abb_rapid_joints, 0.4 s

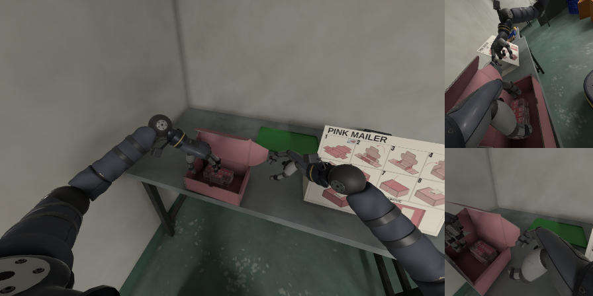R joints 42 34 -45 108 51 -51 54, 563 -21 160, 0 66 -75, 97 17 15, 50, tips 15 16 124, 24 80 125, 6 81 125, -10 40 66, -22 39 59. L joints 40 48 -31 96 96 -78 -51, 516 216 126, 2 -16 -99, -20 97 -16, 71, tips 15 -4 124, 24 -90 126, 7 -90 125, -10 -40 66, -22 -39 60. Torso joints 659. Base. Head 17 41. Camera 131 25 600, 72 23 -65, 30 -95 0
T_ROB_R: MoveAbsJ [42.3,34.2,-45.4,107.9,50.6,-51.5,53.6], vmax, fine, tool0;
T_ROB_R: g_MoveTo 49.8;
T_ROB_R: Set_thumb [15.1,15.5,124.3];
T_ROB_R: Set_index [23.5,80.0,125.3];
T_ROB_R: Set_middle [6.1,80.6,125.3];
T_ROB_R: Set_ring [-9.8,40.1,65.5];
T_ROB_R: Set_little [-21.6,38.9,59.2];
T_ROB_L: MoveAbsJ [40.3,48.5,-31.3,95.5,96.0,-78.4,-50.6], vmax, fine, tool0;
T_ROB_L: g_MoveTo 71.4;
T_ROB_L: Set_thumb [14.8,-3.8,124.5];
T_ROB_L: Set_index [23.6,-90.2,125.7];
T_ROB_L: Set_middle [6.7,-90.3,125.3];
T_ROB_L: Set_ring [-9.7,-40.4,65.6];
T_ROB_L: Set_little [-21.6,-39.2,59.8];
Set_torso [659.4];
Set_base [0.0,0.0,0.0];
Set_head [17.5,40.6];

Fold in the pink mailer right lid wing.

T_ROB_R: MoveAbsJ [44.4,27.3,-40.9,93.7,50.9,-48.9,59.9], vmax, fine, tool0;
T_ROB_R: g_MoveTo 45.6;
T_ROB_R: Set_thumb [15.0,15.7,124.3];
T_ROB_R: Set_index [23.5,77.3,125.3];
T_ROB_R: Set_middle [6.1,77.9,125.3];
T_ROB_R: Set_ring [-9.8,40.1,66.5];
T_ROB_R: Set_little [-21.3,38.9,59.1];
T_ROB_L: MoveAbsJ [42.3,41.7,-39.3,92.1,87.0,-79.4,-58.5], vmax, fine, tool0;
T_ROB_L: g_MoveTo 77.4;
T_ROB_L: Set_thumb [14.8,-0.8,124.5];
T_ROB_L: Set_index [23.6,-93.2,125.7];
T_ROB_L: Set_middle [6.7,-93.3,125.3];
T_ROB_L: Set_ring [-9.7,-40.3,64.9];
T_ROB_L: Set_little [-21.3,-39.2,59.0];
